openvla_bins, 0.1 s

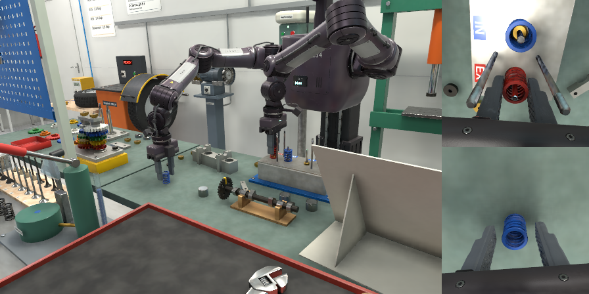R -200 99 1188, 5 95 32, 62 -28 73, 45. L 185 8 1149, 5 95 32, -61 28 -74, 27. Base. Camera 1360, -5 -95 -32

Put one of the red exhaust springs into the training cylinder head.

128 128 128 128 128 128 105 128 128 128 128 128 128 3 128 128 128
